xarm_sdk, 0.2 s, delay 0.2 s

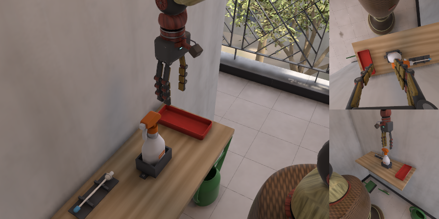R 452 -239 1148, 0 0 -100, 52 86 0, 66. Base. Camera 316 489 1715, 17 -74 -65, -98 -20 -2
arm.set_servo_cartesian([452.3, -239.1, 1148.2, -179.9, 0.0, 148.9])
arm.set_gripper_position(427)
base.move(0.0, 0.0, 0.0)

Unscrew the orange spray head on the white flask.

arm.set_servo_cartesian([463.4, -230.2, 1146.7, -180.0, 0.0, 131.2])
arm.set_gripper_position(354)
base.move(0.0, 0.3, 0.0)
